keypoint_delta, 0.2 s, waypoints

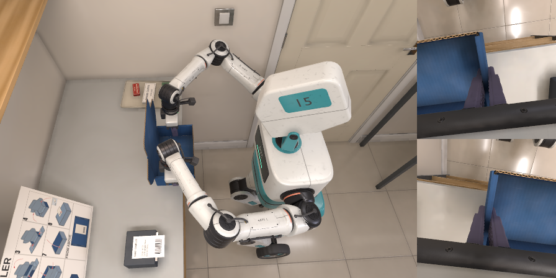R -136 1073 684, 0 100 0, 6 0 -100, 9. L -120 1073 450, 0 100 0, 6 0 -100, 9. Base. Camera 2005, 1 86 52, 100 -1 0

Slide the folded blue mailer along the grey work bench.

R500492500501501492500501508 L500493500500500508501499492 B500500500
